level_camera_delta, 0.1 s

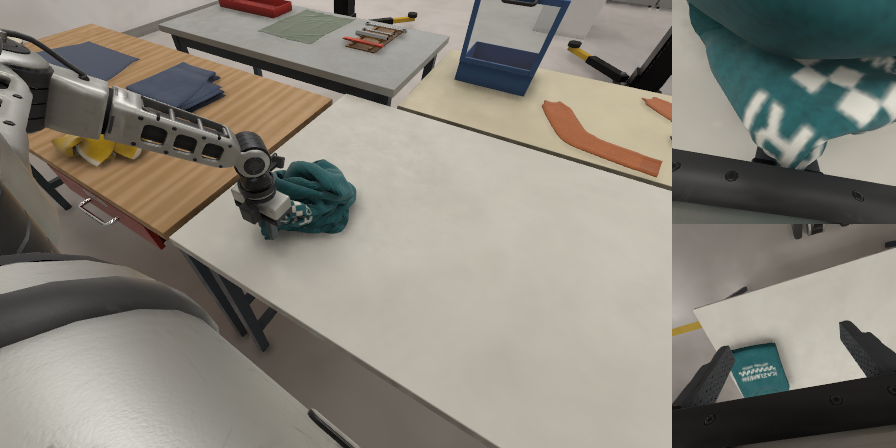R 410 -18 -84, 0 100 0, -82 0 57, 110. L -146 524 417, 0 100 0, 85 0 -53, 8. Base. Head 35 50. Camera 1350, 0 77 64, 100 0 0

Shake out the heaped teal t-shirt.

R500500499 L504457502500500496497 B500500500
